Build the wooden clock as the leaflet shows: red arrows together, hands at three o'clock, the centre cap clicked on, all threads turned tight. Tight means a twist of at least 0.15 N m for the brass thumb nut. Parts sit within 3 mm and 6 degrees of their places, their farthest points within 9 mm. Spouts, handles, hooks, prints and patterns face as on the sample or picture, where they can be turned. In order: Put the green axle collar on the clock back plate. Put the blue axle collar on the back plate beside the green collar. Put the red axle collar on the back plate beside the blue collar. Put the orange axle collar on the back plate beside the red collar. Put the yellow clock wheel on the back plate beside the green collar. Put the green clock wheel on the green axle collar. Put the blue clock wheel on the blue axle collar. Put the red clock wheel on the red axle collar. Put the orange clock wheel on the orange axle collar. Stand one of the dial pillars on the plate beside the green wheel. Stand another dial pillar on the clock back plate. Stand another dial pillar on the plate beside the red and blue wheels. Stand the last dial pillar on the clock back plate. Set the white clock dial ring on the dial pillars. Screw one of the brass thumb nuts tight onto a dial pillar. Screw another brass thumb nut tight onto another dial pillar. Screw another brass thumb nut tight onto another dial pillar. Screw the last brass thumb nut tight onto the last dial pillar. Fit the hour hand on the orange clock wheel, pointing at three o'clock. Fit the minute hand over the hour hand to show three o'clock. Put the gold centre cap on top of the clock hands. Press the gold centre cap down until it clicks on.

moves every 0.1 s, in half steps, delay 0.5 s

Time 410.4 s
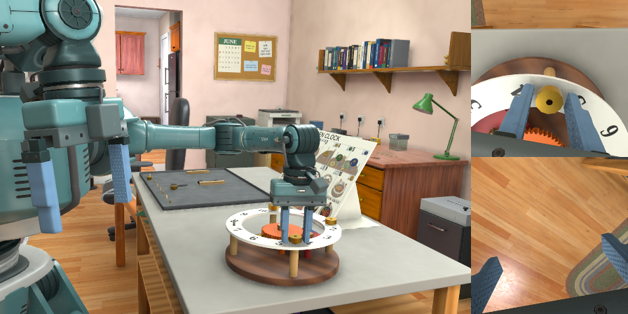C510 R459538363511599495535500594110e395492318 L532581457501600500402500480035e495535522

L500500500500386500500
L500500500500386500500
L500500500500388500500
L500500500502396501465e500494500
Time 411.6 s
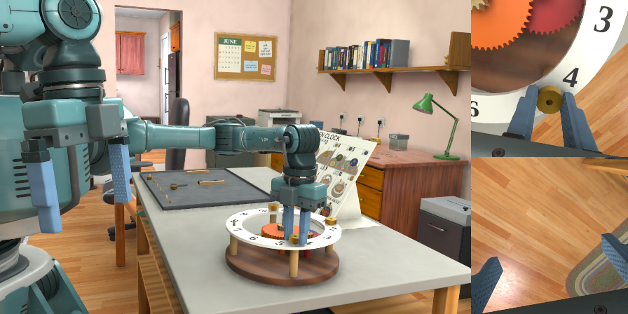C510 R459538363511599495535500594110e395492318 L533581457501600500575499434026e495535522

L498502499500614500500
L498502499500614500500
L497502500500616500500
L497502500500614500500
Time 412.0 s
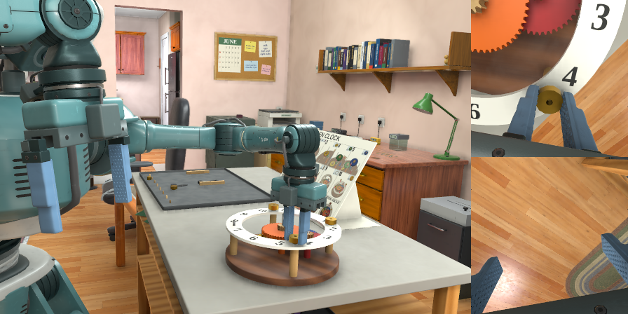C510 R459538363511599495535500594110e395492318 L533581457501600500565499424025e495535522

L499502502500614500500
L499502502500614500500
L499502502500614500500
L499502502500614500500
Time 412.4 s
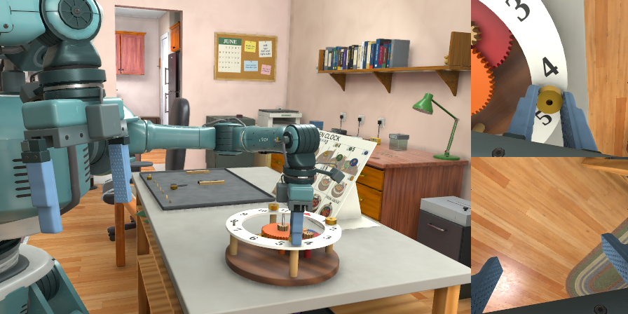C510 R459538363511599495535500594110e395492318 L533581457501600500486500401025e495535522

L499502502500614500500
L499502502500614500500
L499502502500612500500e501494498
L500502500500612500500
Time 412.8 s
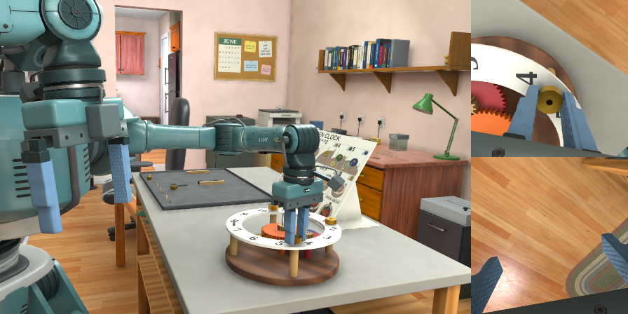C510 R459538363511599495535500594110e395492318 L533581457501600500416501446025e495535522

L500502500500612500500
L500502500500612500500
L500502500500614500500
L500502500500614500500
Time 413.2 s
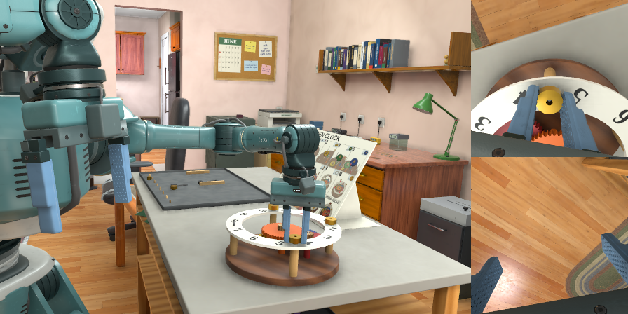C510 R459538363511599495535500594110e395492318 L533581457501600499404501528025e494535522

L500502500500614500500
L500502500500612500500
L500502500500604500500
L500502500500566500500
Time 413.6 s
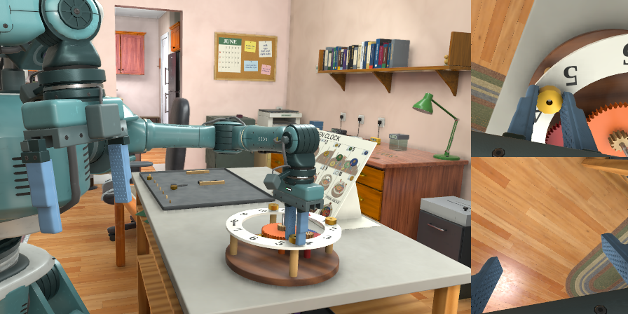C510 R459538363511599495535500594110e395492318 L532581457501600499458501591025e494535522

hold
hold
L500502500500500500500
hold
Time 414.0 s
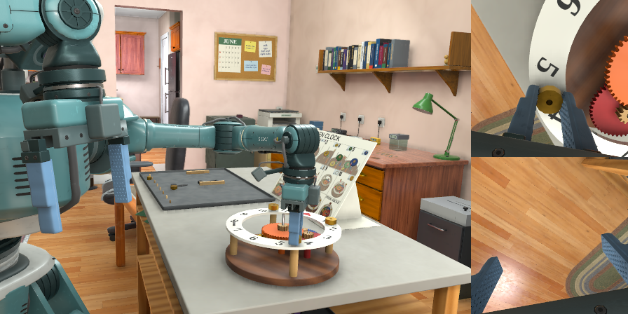C510 R459538363511599495535500594110e395492318 L532581457501600499542500591025e494535522

L500502500500498500510
hold
hold
hold
L501498498500492500500
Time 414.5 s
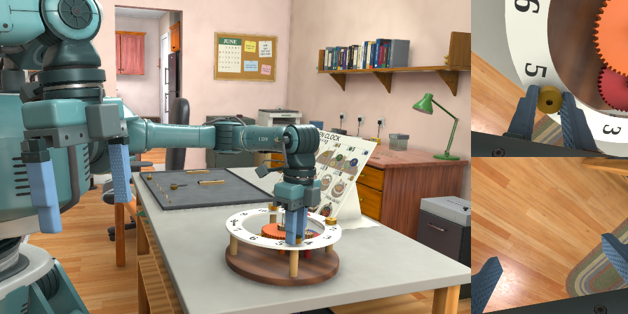C510 R459538363511599495535500594110e395492318 L532581457501600499566500575025e494535522

L500498500500452500500
L500500500500408500500e501496498
L500500500500388500500
L500500500500386500500
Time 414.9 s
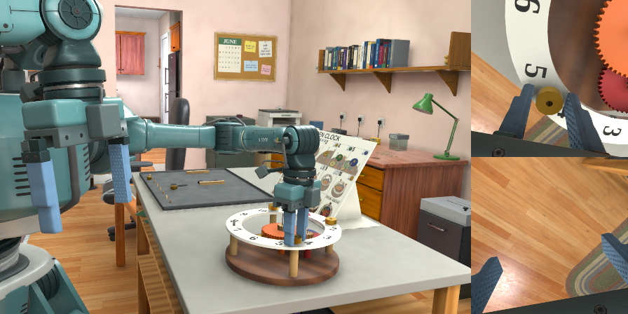C510 R459538363511599495535500594110e395492318 L532581457501600499566500575035e494535522

L500500500500384500500
L500500500500384500500
L500500500500386500500
L500500500500384500500e501498498
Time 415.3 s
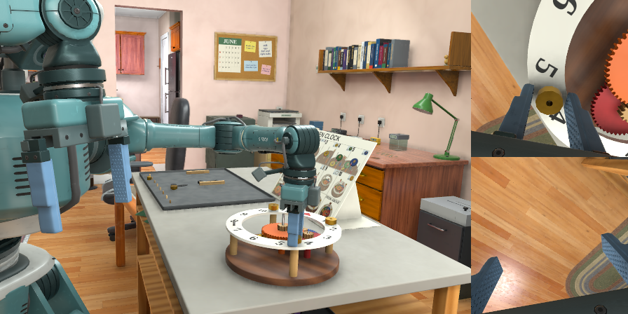C510 R459538363511599495535500594110e395492318 L532581457500600500525500597035e494535522

L500500500500386500500
L500500500500386500500
L500500500500386500500
L500500500500386500500
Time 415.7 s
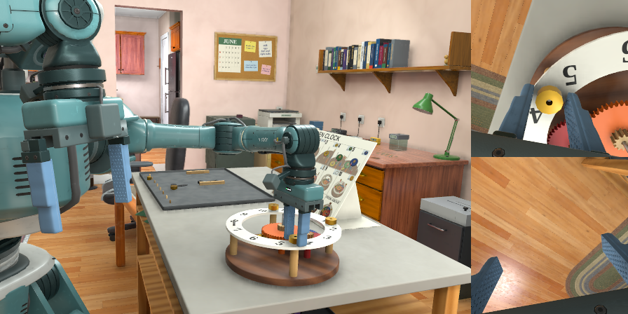C510 R459538363511599495535500594110e395492318 L532581457501600499442501581035e494535522

L500500500500384500500e501498498
L500500500500384500500
L500500500500384500500
L500500500500386500500
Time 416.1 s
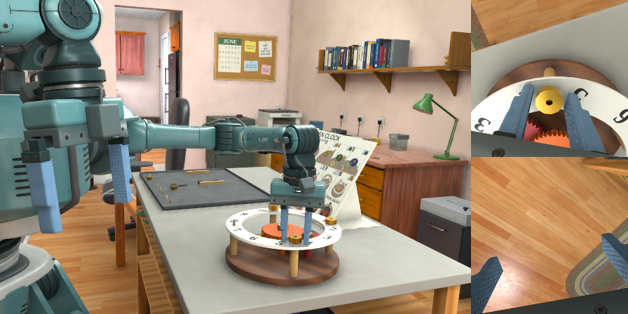C510 R459538363511599495535500594110e395492318 L532581457501600499400501508035e494535522

L500500500500386500500
L500500500500386500500
L500500500500386500500e501498498
L500500500500386500500
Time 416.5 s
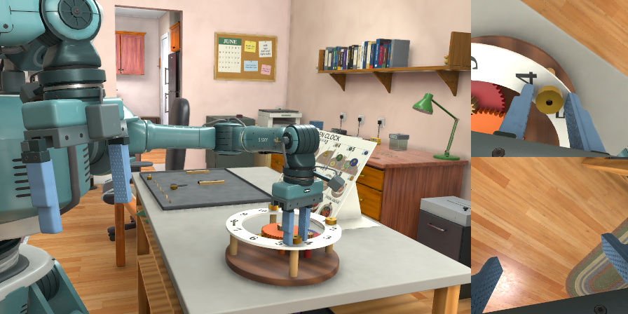C510 R459538363511599495535500594110e395492318 L533581457501600499430500429035e494535522

L500500500500386500500
L500500500500386500500
L500500500500386500500
L500500500500394500465
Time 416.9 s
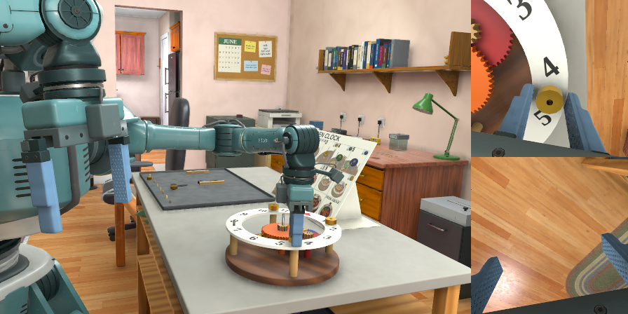C510 R459538363511599495535500594110e395492318 L532581457501600499510499401035e494536522

L500500500500434500500e501494498
hold
L500500500500496500500
hold
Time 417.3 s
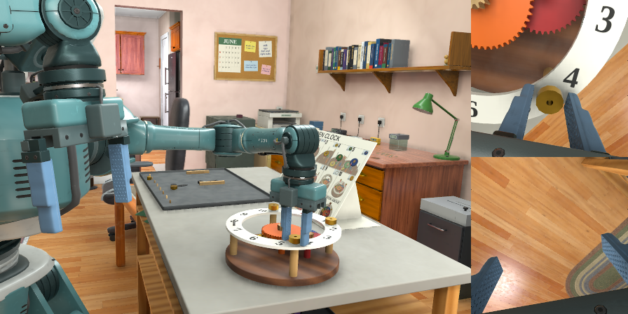C510 R459538363511599495535500594110e395492318 L533581457501600499582499443035e494537522

hold
L500500500500548500500
L500500500502598501500
L500500500502614501500
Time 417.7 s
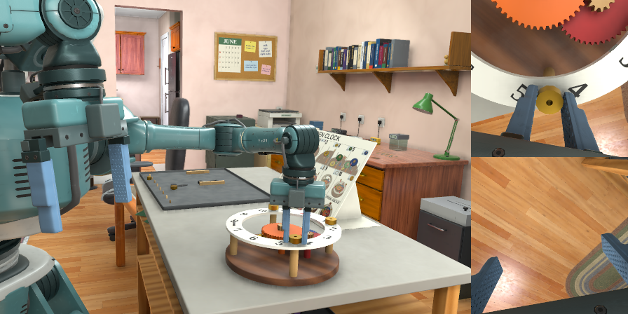C510 R459538363511599495535500594110e395492318 L533581457501600500598499480027e494536522

L500500500500614500500
L500500500499614502500
L500500500499614502500
L500500500500614500500
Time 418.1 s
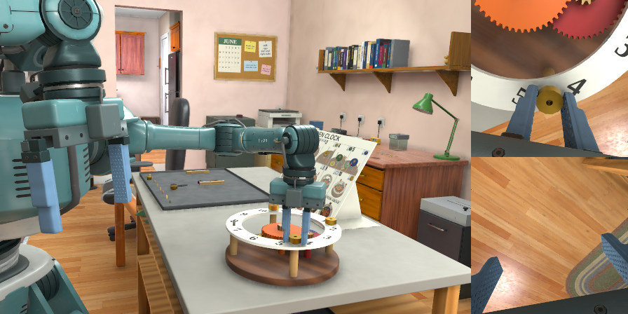C510 R459538363511599495535500594110e395492318 L533581457501600500590499457027e494536522

L500500500500614500500
L500500500500616500500
L500500500500614500500
L500500500500616500500e500494500
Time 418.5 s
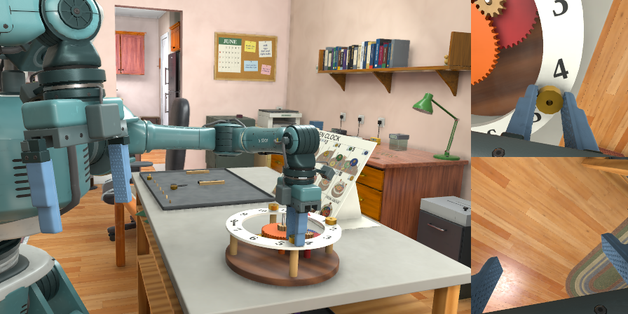C510 R459538363511599495535500594110e395492318 L533581457501600500535499406027e494536522

L500500500500614500500
L500500500500616500500
L500500500500616500500
L500500500500614500500
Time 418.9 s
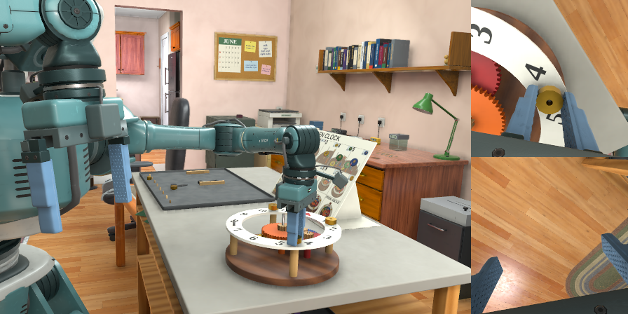C510 R459538363511599495535500594110e395492318 L533581457501600500442500419027e495536522

L500500500500614500500
L500500500500614500500
L500500500500616500500
L500500500500616500500
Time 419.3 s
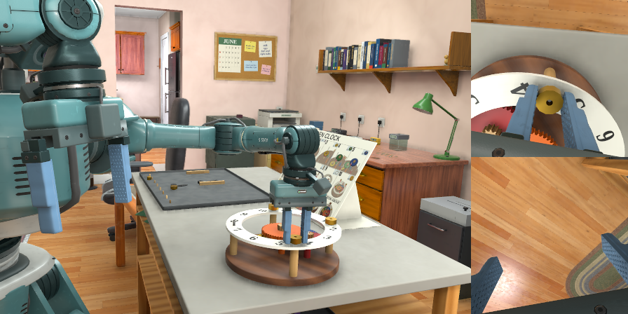C510 R459538363511599495535500594110e395492318 L533581457501600500400501492027e495535522

L500500500500616500500
L500500500500616500500
L500500500500614500500
L500500500500614500500
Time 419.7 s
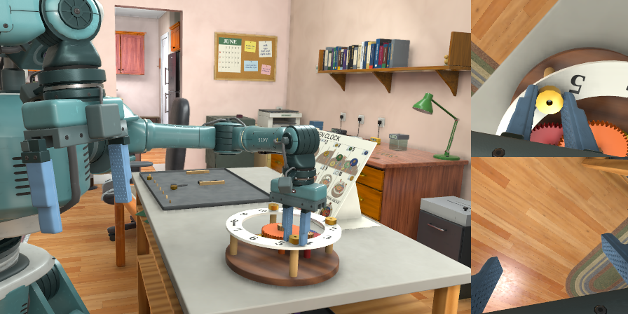C510 R459538363511599495535500594110e395492318 L533581457501600500429501571027e494535522

L500500500500608500500e501494498
L500500500500566500500
L500500500500524500500
hold
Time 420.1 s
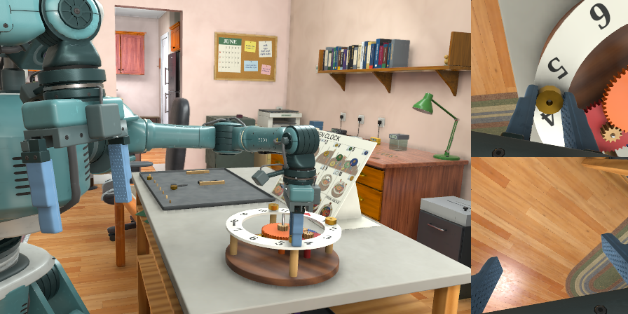C510 R459538363511599495535500594110e395492318 L533581457501600500510500600027e494535522

hold
L500500500500498500510
L500500500502490501508
L500500500502452501500
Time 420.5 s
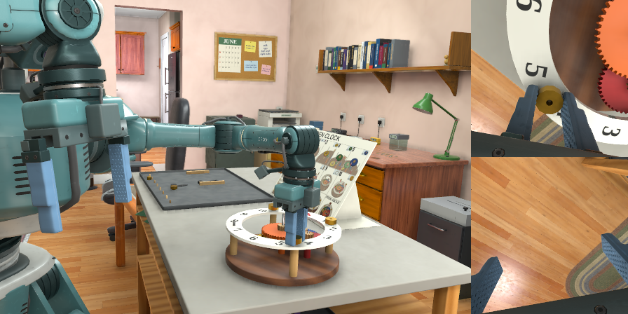C510 R459538363511599495535500594110e395491318 L533581457501600499566500575027e494534522

L500500500500410500500
L500500500500390500500
L500500500500384500500
L500500500500384500500
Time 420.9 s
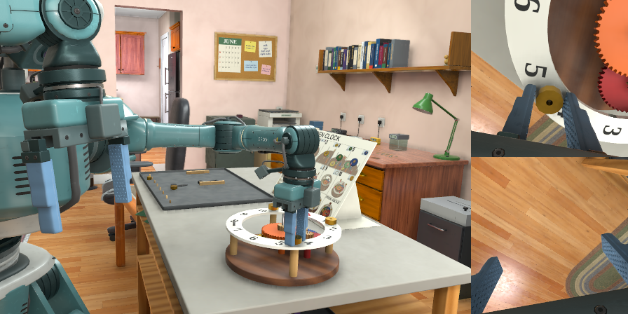C510 R459538363511599495535500594110e395491318 L533581457501600500565500576035e494534522

L500500500500386500500
L500500500500384500500
L500500500501384498500
L500500500501386498500
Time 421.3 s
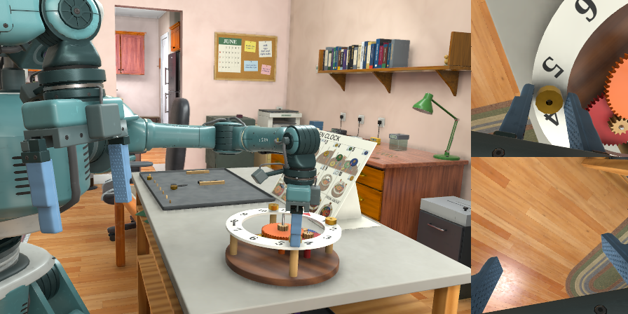C510 R459538363511599495535500594110e395491318 L533581457500600500504500600035e495535522

L500500500500386500500e500498500
L500500500500386500500
L500500500500384500500
L498502499500384500500
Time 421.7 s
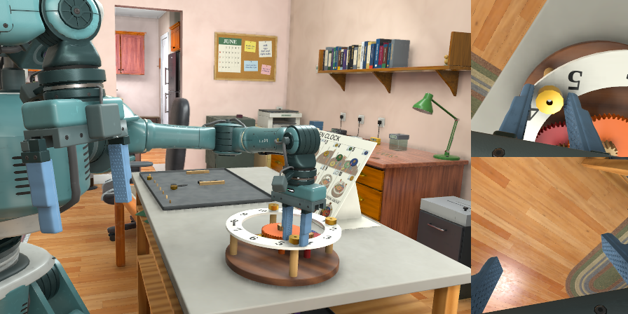C510 R459538363511599495535500594110e395491318 L533581457500600500426501567035e494536522

L500500500500386500500
L500500500500384500500
L500500500500386500500e501498498
L500500500500386500500
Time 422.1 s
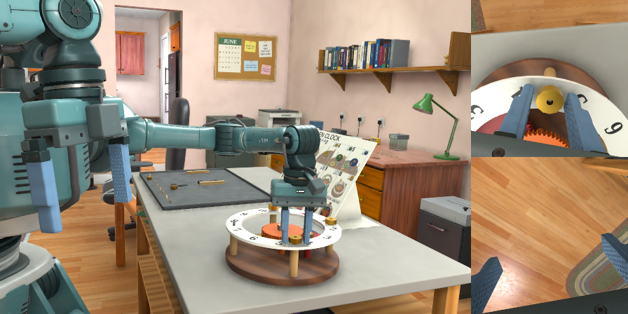C510 R459538363511599495535500594110e395491318 L533581457501600500401501486035e494536522

L500500500501384498500
L500500500501386498500
L500500500500386500500
L500500500500384500500
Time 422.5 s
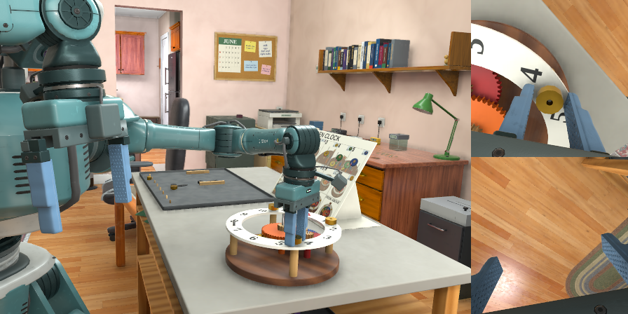C510 R459538363511599495535500594110e395491318 L533581457500600499447500415035e494537521

L500500500500386500500
L500500500500386500500e501498498
L500500500500394500465
L500500500500434500500
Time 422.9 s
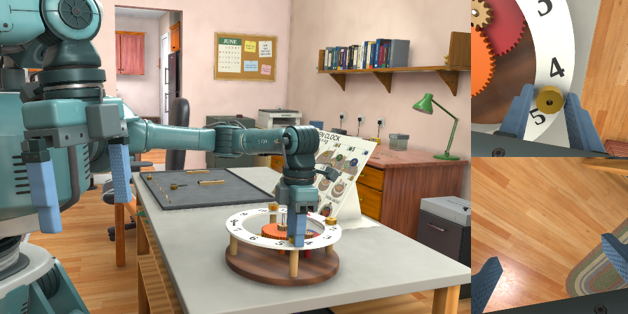C510 R459538363511599495535500594110e395491318 L533581457501600500531499405035e494537521

hold
hold
L500500500500500500500
hold
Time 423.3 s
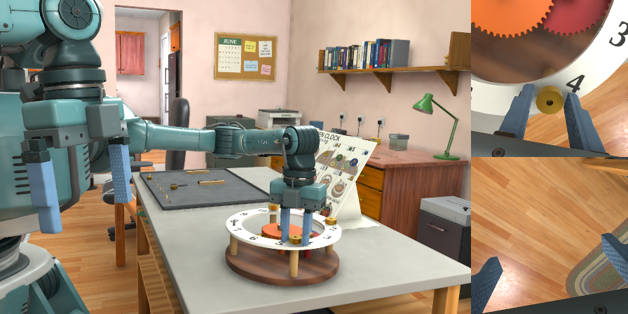C510 R459538363511599495535500594110e395491318 L533581457501600500592499462035e494538521

hold
L500500500500544500500
L500500500500590500500
L500500500500604500500
L500500500500606500500
L500500500500606500500
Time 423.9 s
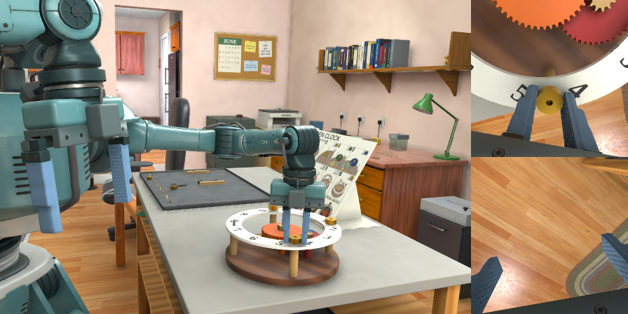C510 R459538363511599495535500594110e395491318 L533581457501600500598499481026e494538521

L500500500500606500500
L500500500500606500500
L500500500500606500500
L500500500500606500500
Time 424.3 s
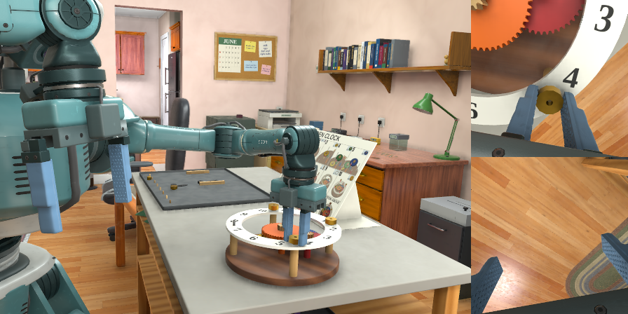C510 R459538363511599495535500594110e395491318 L533581457501600499568499426026e494538521

L500500500500606500500
L500500500500606500500
L500500500500606500500
L500500500500606500500e501492498
